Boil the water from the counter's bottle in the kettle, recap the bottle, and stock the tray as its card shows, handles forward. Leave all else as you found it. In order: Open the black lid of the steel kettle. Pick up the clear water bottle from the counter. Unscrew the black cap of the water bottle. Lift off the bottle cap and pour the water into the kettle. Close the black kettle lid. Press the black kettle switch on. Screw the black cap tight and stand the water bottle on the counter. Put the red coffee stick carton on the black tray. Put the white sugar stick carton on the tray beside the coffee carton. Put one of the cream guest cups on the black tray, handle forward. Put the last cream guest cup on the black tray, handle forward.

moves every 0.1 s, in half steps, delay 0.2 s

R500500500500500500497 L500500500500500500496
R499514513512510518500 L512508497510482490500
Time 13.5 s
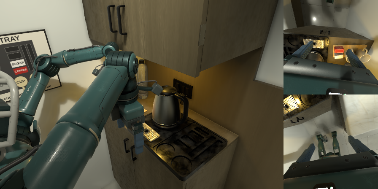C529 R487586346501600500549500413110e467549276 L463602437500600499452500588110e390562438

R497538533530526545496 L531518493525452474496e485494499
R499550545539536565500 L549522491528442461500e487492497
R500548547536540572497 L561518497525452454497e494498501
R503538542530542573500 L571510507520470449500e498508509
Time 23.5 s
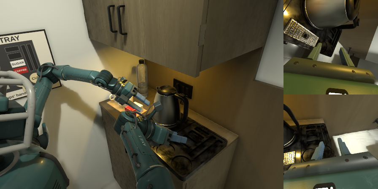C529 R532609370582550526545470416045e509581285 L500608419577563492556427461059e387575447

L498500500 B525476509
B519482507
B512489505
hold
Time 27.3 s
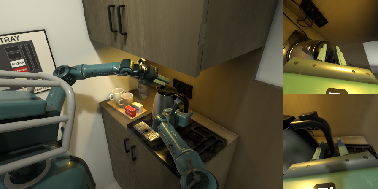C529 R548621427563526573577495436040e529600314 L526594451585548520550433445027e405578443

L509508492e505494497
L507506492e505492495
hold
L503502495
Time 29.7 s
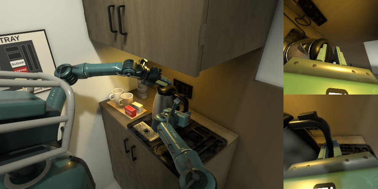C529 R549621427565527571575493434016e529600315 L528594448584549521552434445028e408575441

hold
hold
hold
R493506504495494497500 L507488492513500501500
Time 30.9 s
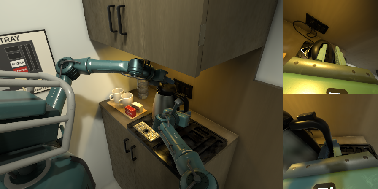C529 R549621427564526572576495435016e530601314 L530592446573554543564469430027e416565433

L512492487535500519500
L511492485533502520500
R494500501498496498515 L512494487533502520500
L512496487533502520500e530496479
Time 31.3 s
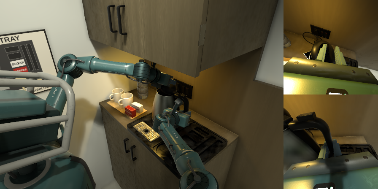C529 R549621427564526573576496435016e530601314 L531590444563550559568501426027e423560426

R496500501500498498527 L511496485531504522500e532506489
L510496488530502524500e531504483
R499500496 L510496488530500524500e531496471
R488494480 L510498488530500524500e530492467
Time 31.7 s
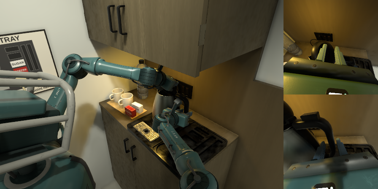C529 R548621427563526573577495436041e530601314 L534589442557544570564530429027e430559422

R474488465 L510498488530502526500e531500475
R466484458e510478471 L510500488528500527500e531510483
R468484456e509476467 L510502488528500527500
R471484451 L510502488528500527500
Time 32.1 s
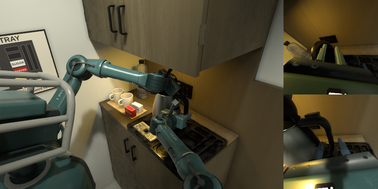C529 R545620423563526573577495436045e531600311 L535588440550538578557554438027e436558416

R474484446498500500500 L510504488528500527500e530508479
R478486443 L510504488528500527500e530514487
R480486445 L508502488526500525500e527510482
R489492466 L506500490520500518500
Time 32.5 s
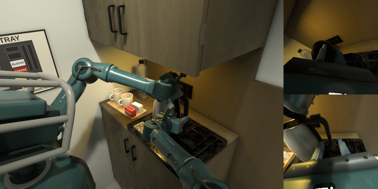C529 R538616412563526573577494436045e533595304 L538588438543529585544576452027e443560411

R496496489 L504494491513500512500
L503490485
L500486480498498498500
L498484474
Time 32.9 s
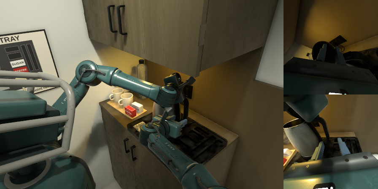C529 R536615405563526573577494436045e534593298 L539588436539521589532588465027e447561407

L498484474497500497500
L499490484497500497500
hold
hold
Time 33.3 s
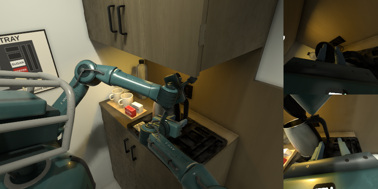C529 R536614405563526573577494436045e534593298 L539585430539522589533587464027e448560404

hold
hold
R505522466509502521500 L475514481494502491500
R510542432519502541500 L451526463490504482500
R513546417521504549500e524548401 L437526464487504478500
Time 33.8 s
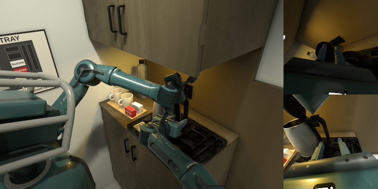C529 R535615404562527573577496436045e534593298 L538585429540523589535586463027e448560404

R510542422519506549500e513542407 L435524485487502478525
R502528434517508550500e505532419 L430518517485500479500
R495510446516508548500e499516431 L425512543486502481540
R482484463514508548500 L422508564486502481538
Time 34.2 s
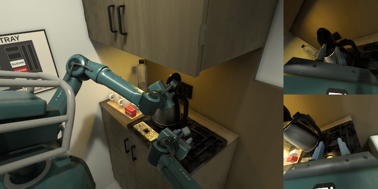C529 R538624387553537576569533436045e539603279 L525591424546524586546576454033e439556410

R473462477512510548500 L422508576484502481540
R464440493512510548500 L430512583484502481540
R456422505512512548500 L435518588484500481536e403562580
R450410513511512549500 L444524590484500481500e409572573
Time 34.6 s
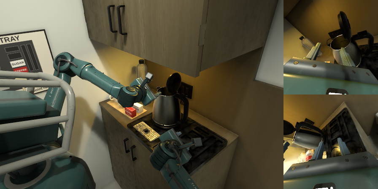C529 R534619380543546578548562437045e539604268 L508592438551526582556562445069e420558425

R446406516509514549500 L452532592484502481500e413584564
R446404516506514548500 L463536594486502481500e419590552
R448404515504514548500 L468542599484502481500e426590538
R448404515504516548500 L472544600484502481500e433590529
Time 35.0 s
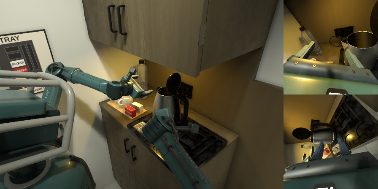C529 R524602382532553578519577440045e538595274 L498597455556528578563548438100e399573441

R448406513504518546500 L472546600484500481500e441584519
R452416512501516543500 L472548600482500481500e446566507
R459428511500514537500 L474546600482502481500
R473448508499510525500 L474546598482502481500
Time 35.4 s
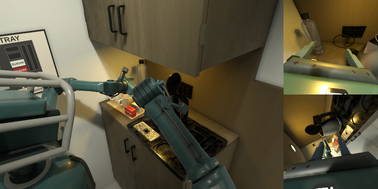C529 R512581385521560577483580442045e534583284 L491607476560529574568530433100e384592447

R485470505501506514500 L474546596482502483500
R494488501502504508500 L476540587483502485500
R498494500 L479532574487500486500
L487522552492500490500
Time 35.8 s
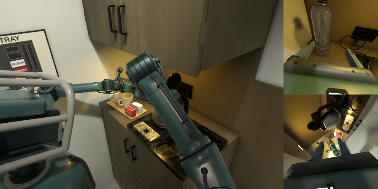C529 R506569386513564576462574444045e529576291 L484618500566531569570509429100e376602447

L492514530495500495500
L497506513496500499500
L499502504
hold
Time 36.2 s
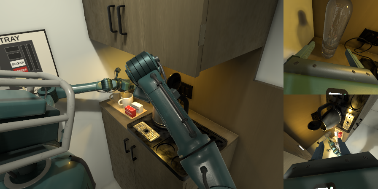C529 R505569387513564576461574444045e529576291 L482622510568530567570501428100e375604447

hold
hold
L523500520
L543500540
L553500546
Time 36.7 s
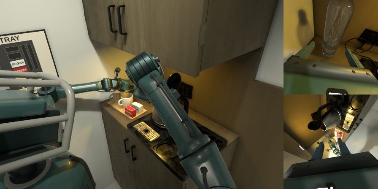C529 R505569386513564576461574444045e529576291 L482622511568531566570500428100e375604447

L550498544
L545498537
L537500531
L525500523
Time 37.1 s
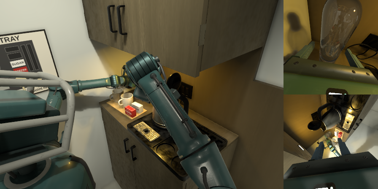C529 R505569386513564576461574444045e529576291 L493622521568531566570500428100e388600450

L516500517
L508500509
hold
hold
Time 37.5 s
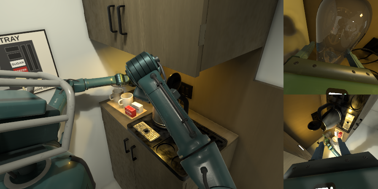C529 R505569386513564576461574444045e529576291 L498622526568531566570500428100e397598450

L500500500502500500461
hold
hold
hold
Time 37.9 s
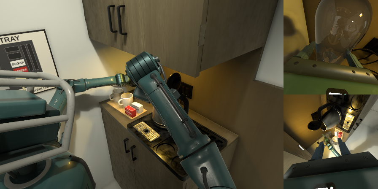C529 R505569386513564576461574444045e529576291 L498622526568531567570501428096e398599450

hold
hold
hold
L500500500
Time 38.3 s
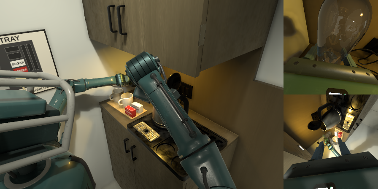C529 R505569387513564576461574444045e529576291 L498622526568531567570500428068e398599450

hold
L500500500500500500494
hold
hold
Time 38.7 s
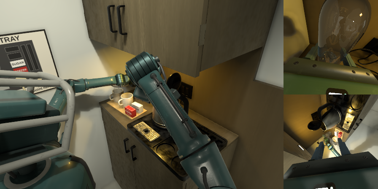C529 R505569387513564576461574444045e529576291 L498622526568531567570500428067e398599450

hold
L500474498
L500450492500502502500
L501440467505510503500
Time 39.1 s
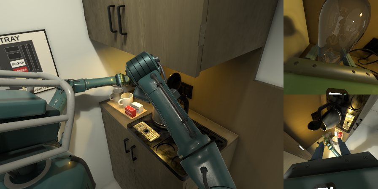C529 R505569387513564576461574444045e529576291 L498622526568531567570500428066e397599450

R497500497 L500454441510516508500
R487502495 L497468421515522511500
R474504491 L498476406517526513500
R456508485 L499478398517528513500
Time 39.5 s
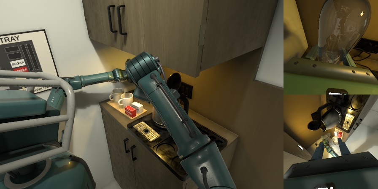C529 R505569387513564576461574444045e529576291 L498613519571531563565505424066e393595449

R443512482 L500478396519530512500
R439512480e489482496 L500478396521530512500
R441512482 L498480396521530512500
R463506488 L498478396522530509500
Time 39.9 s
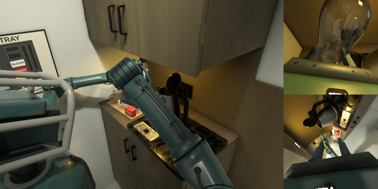C529 R497571384513564576462574444045e528574291 L498609498579531552548522415066e383596448

R487502495 L498478396522530508500
L500478396522528508500
L500478396524528507500
L500482396526530505500
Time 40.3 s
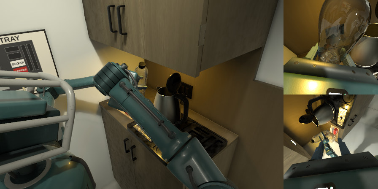C529 R488573381513564576461574444045e527572291 L497604473588530538524540412066e376599447

L501488398526530505500
L504494397525528503500
L508500396525528503500e506486499
L513508397525528503500e513482501
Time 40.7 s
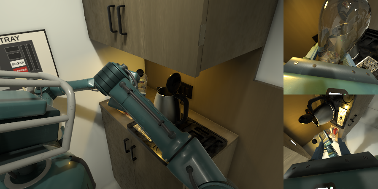C529 R488573381513564576461574444045e527572291 L498601451593528524504557418066e374600446

L513512399525528501500e519482502
L513516407522524499500
L510514424518520500500
L507510447515514501500
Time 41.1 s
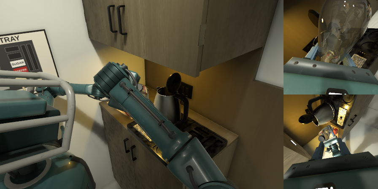C529 R488573381513564576461574444045e527572291 L500604429596526510488570430066e376597446

L503504469510510500500
L501500485
L501498494
hold
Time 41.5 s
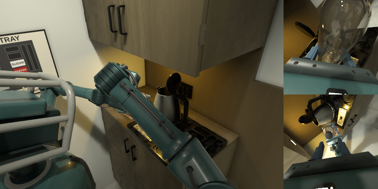C529 R489573381513564576461574444045e527572291 L502606419596526503482576437066e380595447

hold
L498498500504500499500
hold
L500498500
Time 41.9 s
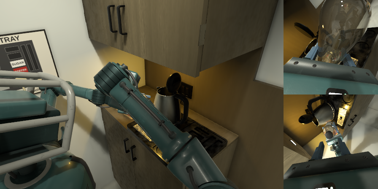C529 R488573381513564576461574444045e527572291 L502606418597526503481576438066e381594447

hold
R500502502
R504514518500502502500
R507526533501504504500
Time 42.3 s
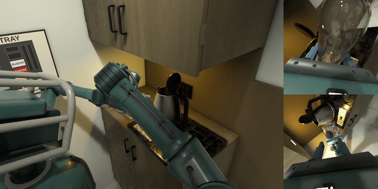C529 R489573381513564576461574444045e527572291 L502606418597526503481577438066e381594447

R511530543501506506500
R511530543501506506500
R508528537501504506500
R507526533501504504500
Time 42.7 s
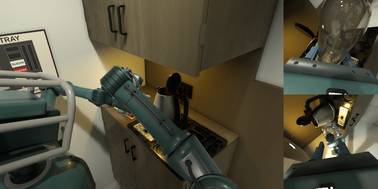C529 R490577387513564576458573446045e527574294 L502606418597526503481576438067e381594447

R506522527500502502500
R504516520500502502500
R503512514
R502508510
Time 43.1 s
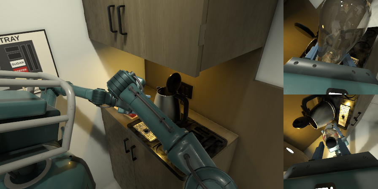C529 R492583396513564575454571447045e527577299 L502606418597526503481576438067e381594447

hold
hold
R500500500500500500475
hold
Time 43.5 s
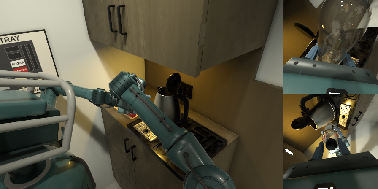C529 R492585397513564575454571447045e527578301 L502606418597526503481577438067e381594447

hold
hold
hold
hold
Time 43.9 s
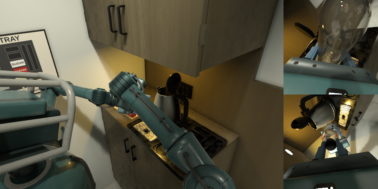C529 R492585397513564575454571447032e527578301 L502606418597526503481576438067e381594447

R500498500495470466500
R500498500490442435500
R500500498487430419500e498492492
R500500498486428417500
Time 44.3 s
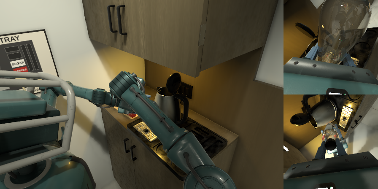C529 R492585397513564576473576440032e527578301 L502605418597525504483576438067e381595447

R500498498485428419500
R500498500485430421500
R500498500485430421500
R500500498485430421500e497492497
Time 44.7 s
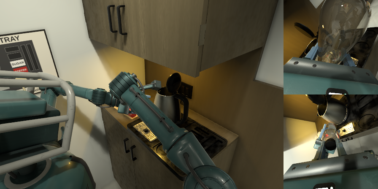C529 R492585397513564576550561439032e527577300 L502606418596526503481576438067e381594447

R500500498485430421500
R500500498485430419500
R500500500485430419500
R500500500485430421500
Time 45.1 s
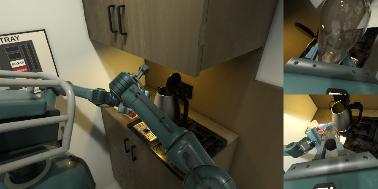C529 R492585397513564576596510475032e527576299 L502606418596526503481576438067e381594447

R500500498485430421500e497494497
R500500498485430419500
R500498498485432419500
R500500500485432421500
